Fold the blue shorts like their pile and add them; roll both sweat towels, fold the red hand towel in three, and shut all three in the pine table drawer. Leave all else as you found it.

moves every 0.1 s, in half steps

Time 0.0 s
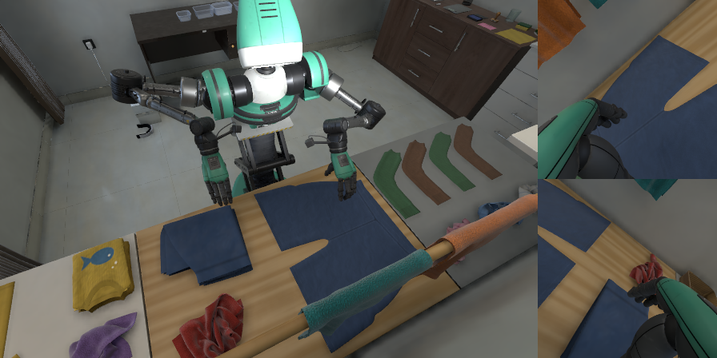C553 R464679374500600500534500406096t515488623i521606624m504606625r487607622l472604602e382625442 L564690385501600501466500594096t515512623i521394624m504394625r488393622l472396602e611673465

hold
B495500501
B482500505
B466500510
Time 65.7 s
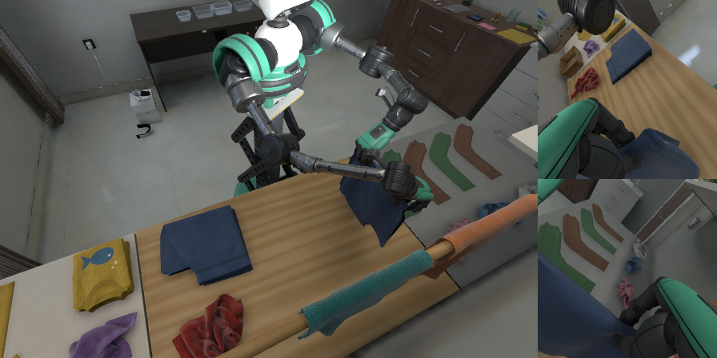C553 R601659349511599502592489537004t516530624i521550625m509550626r487548622l472549610e510638381 L584659393512599502592488537004t515468625i522450626m504449626r487451622l473451610e603622479

R530498535502510493500 L551498542502512493500
R532498536502512493500 L551498542502512493500
R532496536501512492500 L548498542502510493500
R530496537501512492500 L548496542502510493500
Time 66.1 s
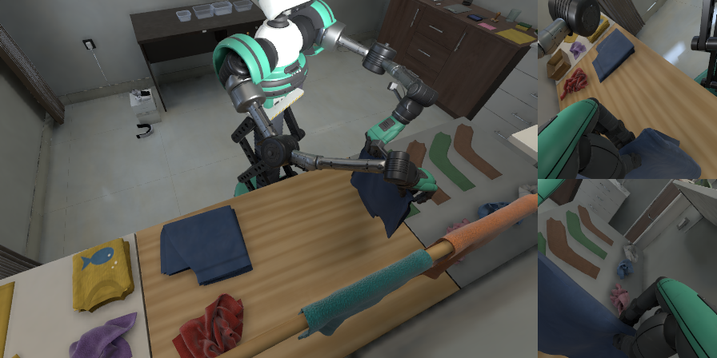C553 R609659356516599502594484529004t516530624i521550625m509550626r487548622l472549610e511643384 L595659402516599502594484529004t515468625i522449626m504450626r487452622l473451610e608622485

R529498536502510493500 L550496540502512493500e518492531
R530498537501510494500 L550498540502512493500e519488529
R532498536501512494500 L550498540502512493500
R530498537502512493500 L550498540502512493500
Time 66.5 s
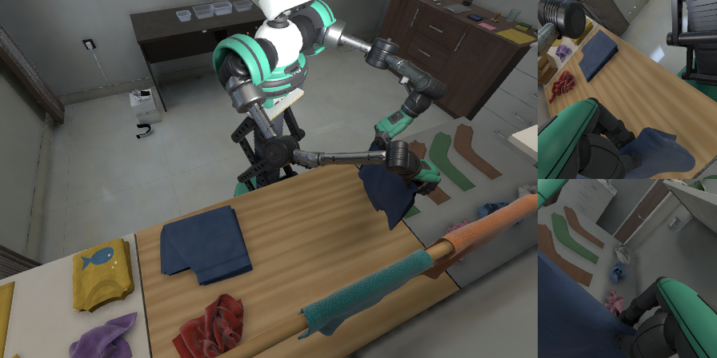C553 R615659364520598502596480521004t516530624i521550625m509551626r487548622l472549610e512647387 L606659411521598502596479521003t516468625i522449626m504450626r487452622l473451610e612621491

R530496537501512492500 L550496540502512493500
R530498537501512492500 L548496539502512493500
R530498537502512493500 L550496540501512492500m501511494
R531498539502510493500 L550498540500510493500
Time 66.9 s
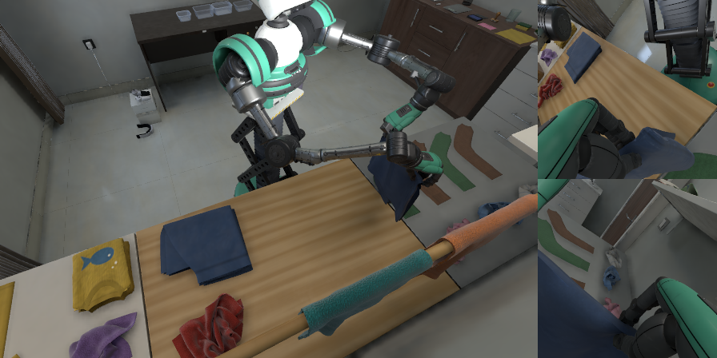C553 R622658372526597501596474512004t516531624i521550625m509551626r487548622l472549610e514650391 L617659419526597500596474512003t516468625i522449626m503450626r487452622l473451610e614620497

R531498539500510493500e507506512 L550498540502510493500
R531498539500512493500e502500503 L551498539502512493500
R530496537502512493500e504500505 L550496538502512493500
R528498539502512493500e508502507 L548498539502512493500
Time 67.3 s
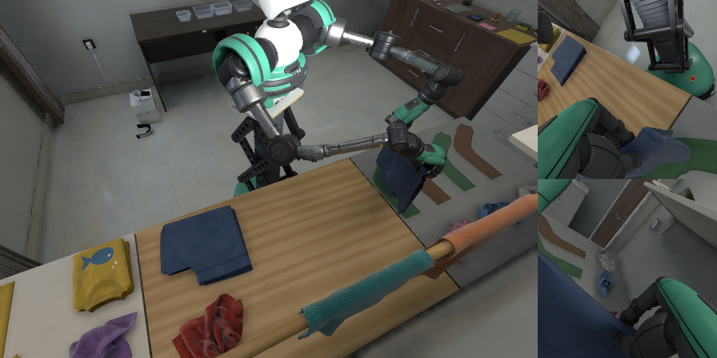C553 R629658379530595500595470504004t515531624i521550625m509551626r487548622l472549610e515651393 L628658427530595499595470504003t516468625i522449626m503450626r487452622l473451610e616619502

R530498540502512493500e508498504 L550498540501512492500
R530498540501512492500t504537484e507494500 L551498539501512492500
R530498540501510492500e509490498 L550498538502512493500
R527498537501510494500e509488498 L546496536502510493500
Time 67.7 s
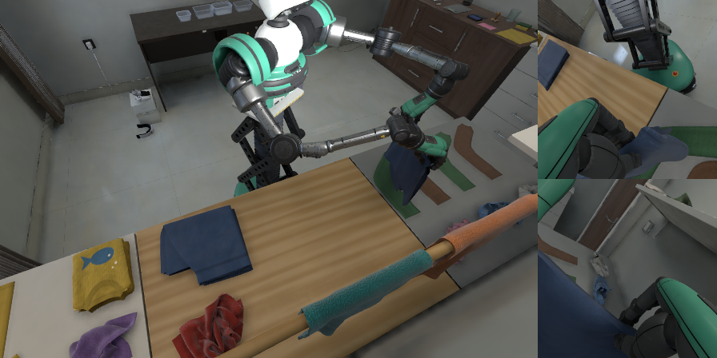C553 R636658388535594498594465496004t515531624i521550625m509551626r487548622l472549610e517650393 L639658435534594497594465495003t516468625i522449626m503450626r487452622l473451610e618617507

R524498532501510494500m496487493e512488499 L540498530501508494500
R518498524502508496500e510494503 L529498523501506494500
R512496516502504496500 L520498517502506496500
R506498508
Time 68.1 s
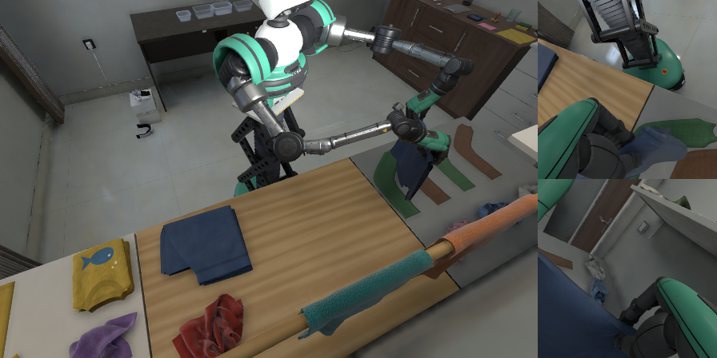C553 R640658392537593497592463491004t515531624i521550625m509551626r487549622l472549610e519648394 L645658440537593496592463490003t516468625i522449626m503450626r487452622l473451610e619617510

L502498503
hold
hold
R498498501
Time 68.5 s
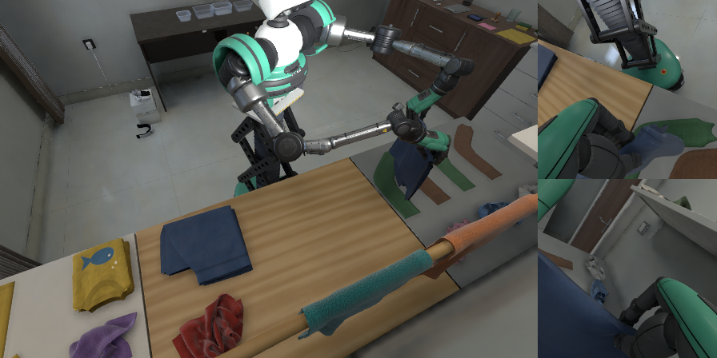C553 R640658392537593497592463491004t515531624i521550625m509551626r487549622l472549610e519648394 L645658440537593497592463490003t516468625i522449626m503450626r487452622l473451610e619617510

L500498500499500498500
R498496501
L498496501
hold
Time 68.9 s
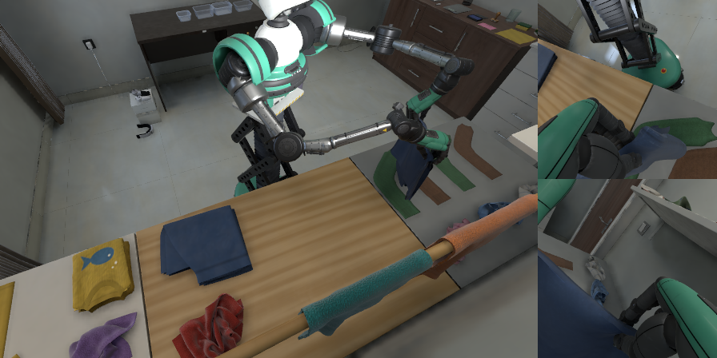C553 R640658393537593497592463491004t515531624i521550625m509551626r487549622l472549610e519648394 L645658440538593496592462490003t516468625i522449626m503450626r487452622l473451610e619616510

hold
hold
B500499499
B500498493
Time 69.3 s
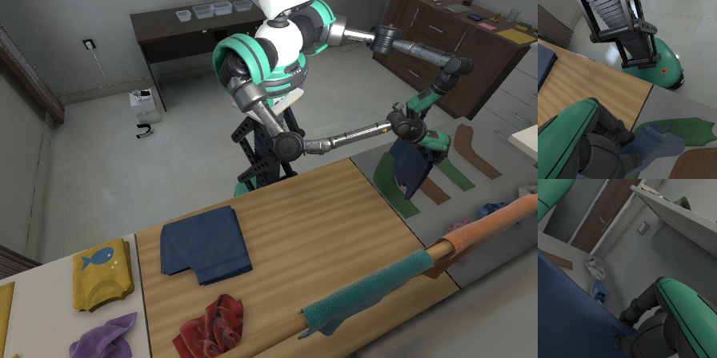C553 R640658392537593497592463491004t515531624i521550625m509551626r487549622l472549610e519648394 L645658440538593496592462490003t516468625i522449626m503450626r487452622l473451610e619616510

B500495485
B499491475
B499487467
B499484458
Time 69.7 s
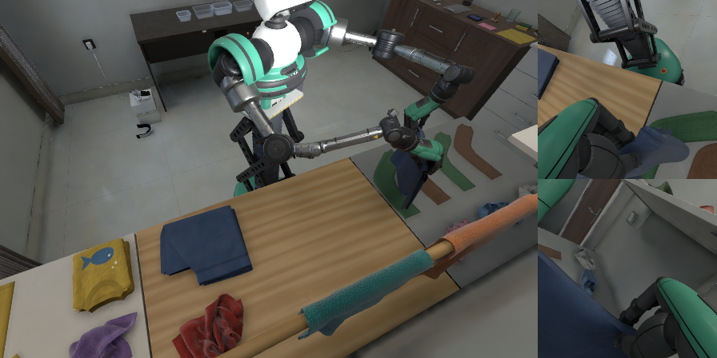C553 R629658379536593494591463483004t515531624i521550625m509551626r487549622l472549610e510648391 L638658426537593493591462483003t517468625i522449626m503450626r487452622l473451610e618616501

R493498498 B499481450
B499479442
L497498500 B498476436
B498474431
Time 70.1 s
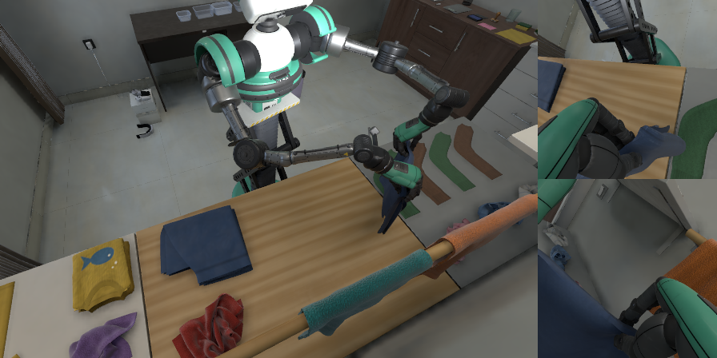C553 R602658353535593487587463468004t514531624i521549625m509551626r487549622l472549610e488648386 L619658398535593487587462467003t517468625i522449626m503450626r487452622l473451610e613616476

B497473426
B497472422
B497470419
B497469417
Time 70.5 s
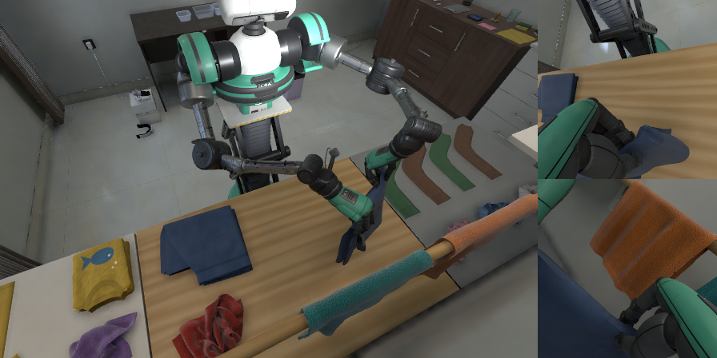C553 R560658327531593480577463448004t514531624i521549625m509551626r487549622l472549610e458648385 L587658366531593479577462448003t518467625i522449626m503450626r487452622l473451610e599616445

B497469416
B497469416
B497469417
B497470420
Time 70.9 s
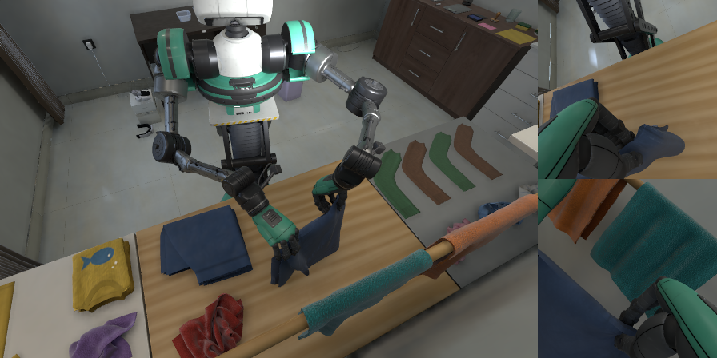C553 R509658310525593473562463431004t514531624i521549625m509551626r487549622l472549610e425648391 L545658342525593472562462431003t518467625i522449626m503450626r487452622l473451610e576616415

B497472423
B498474428
B498475433
B498477439
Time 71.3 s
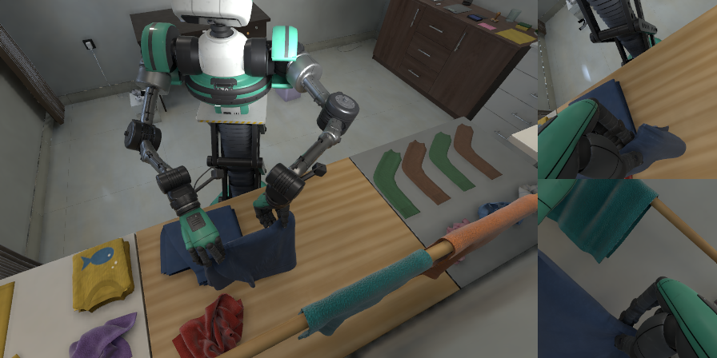C553 R470658306520593469548463421004t513531624i521549625m509551626r487549622l472549610e398648404 L511658331520593468548462421003t518467625i522448626m503450626r487452621l473451610e551616394

B498480445
B499483453
Lt501462482 B500486462
B500489470
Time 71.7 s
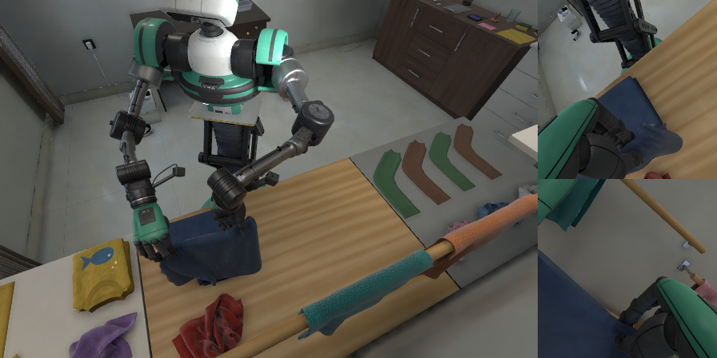C553 R437658309515593466536463414004t513531624i521549625m509551626r487549622l472549610e382648415 L481658327515592465535462414002t519467625i522448626m503450626r487452621l473451610e532616384

B500493479
B500496488
hold
hold
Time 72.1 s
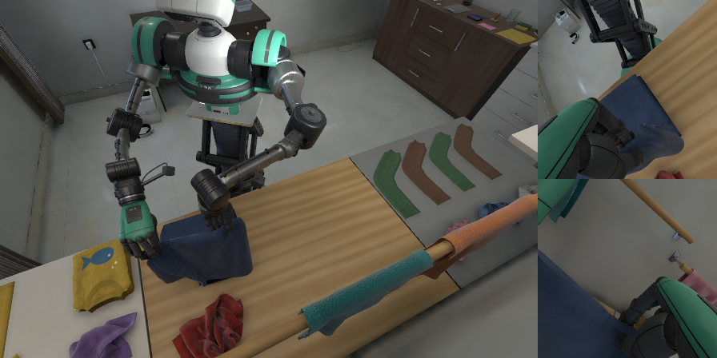C553 R430658310514593465533463413004t513531624i521549625m509551626r487549622l472549610e378648419 L475658326514593465532462413002t519467625i522448626m503450626r487452621l473451610e527616381

hold
hold
hold
hold
